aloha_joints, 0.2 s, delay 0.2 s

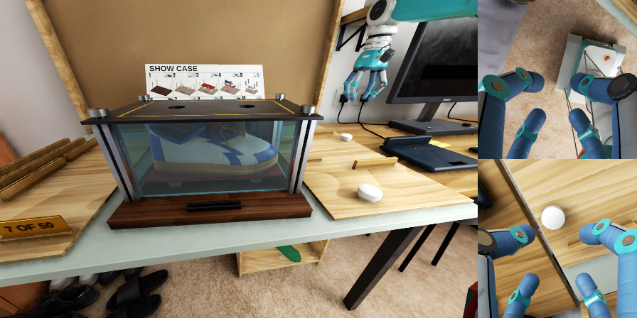R joints 47 85 -36 57 88 -96 -15, 422 -685 171, -1 1 -100, 100 -4 -1, 52, tips 0 -33 123, 33 0 123, 0 33 123, -33 0 123. L joints 90 88 -58 119 -65 102 23, 365 332 312, 1 0 -100, 84 -54 1, 34, tips 0 24 123, 24 0 123, 0 -24 123, -23 0 123. Torso joints 385. Base. Head -32 29. Camera 155 -48 243, 74 -46 -48, -53 -85 0
[1.565, 1.539, -1.011, 2.072, -1.140, 1.775, 0.396, 0.27, 0.000, 0.024, 0.123, 0.024, 0.000, 0.123, 0.000, -0.024, 0.123, -0.023, 0.000, 0.123, 0.824, 1.491, -0.624, 0.988, 1.535, -1.681, -0.270, 0.41, 0.000, -0.033, 0.123, 0.033, 0.000, 0.123, 0.000, 0.033, 0.123, -0.033, 0.000, 0.123, 0.385, 0.000, 0.000, 0.000, -0.559, 0.501]

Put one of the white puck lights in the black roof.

[1.565, 1.539, -1.011, 2.072, -1.139, 1.776, 0.396, 0.27, 0.000, 0.024, 0.123, 0.023, 0.000, 0.123, 0.000, -0.024, 0.124, -0.024, 0.000, 0.124, 0.737, 1.375, -0.635, 0.855, 1.496, -1.525, -0.405, 0.42, 0.000, -0.032, 0.123, 0.032, 0.000, 0.123, 0.000, 0.032, 0.123, -0.032, 0.000, 0.123, 0.385, 0.000, 0.000, -0.001, -0.557, 0.501]
